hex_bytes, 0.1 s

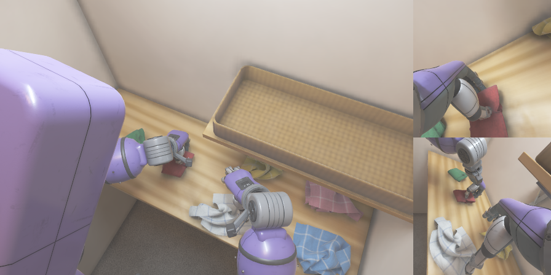R 36 785 258, 0 100 0, -40 0 92, 96, tips 15 -12 123, 21 106 124, 4 107 125, -13 107 122. L -126 915 453, -1 100 -5, -24 -5 -97, 34, tips 15 -21 124, 21 -70 126, 4 -70 125, -12 -70 122. Base. Camera 1748, -4 87 49, 100 5 0

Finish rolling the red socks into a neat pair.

8008008008008008000008008008008008008008008008008008008007F87FA7C884E8098019047FF8197FF8017F38018007EF7FF8007EE800800800800
